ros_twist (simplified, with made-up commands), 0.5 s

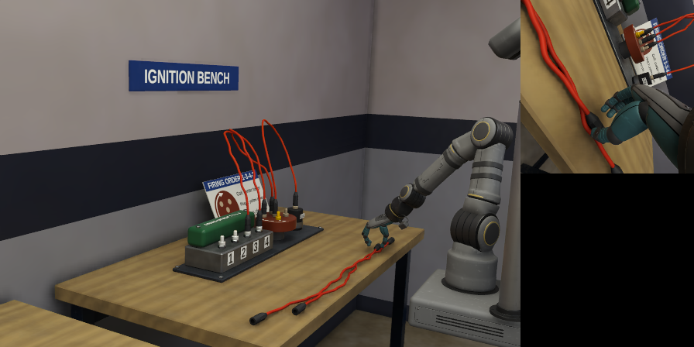R 391 -185 26, 7 -28 -96, 99 12 4, 30, tips 13 18 105, 18 60 105, 3 61 105. Base. Camera -188 1631 556, 48 -86 -16, -87 -50 3

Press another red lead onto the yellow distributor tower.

twist: {linear: {x: 0.016, y: 0.002, z: -0.016}, angular: {x: 0.00, y: 0.00, z: 0.00}}
gripper: {position: 0.027}
thumb: {thumb_x: 0.000, thumb_y: -0.003, thumb_z: 0.000}
index: {index_x: -0.001, index_y: -0.003, index_z: 0.000}
middle: {middle_x: 0.002, middle_y: -0.002, middle_z: 0.001}
cmd_vel: {linear: {x: 0.000, y: 0.000}, angular: {z: 0.000}}
